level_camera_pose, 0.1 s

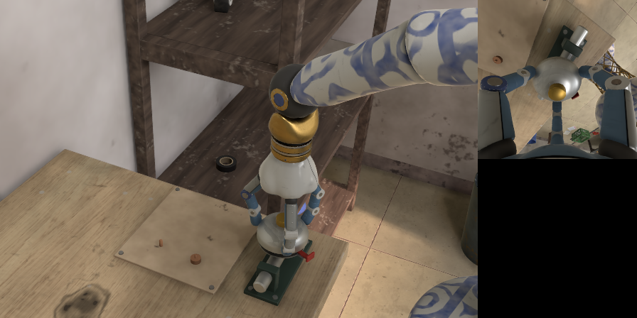R 92 692 761, 0 100 0, 90 0 -44, 75, tips 0 -46 146, 40 23 146, -39 22 146. Camera 784, 2 59 81, 100 -3 0
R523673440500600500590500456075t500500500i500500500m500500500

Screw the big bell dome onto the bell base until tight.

R523673440500600500590500457080t500497500i502501500m497501500
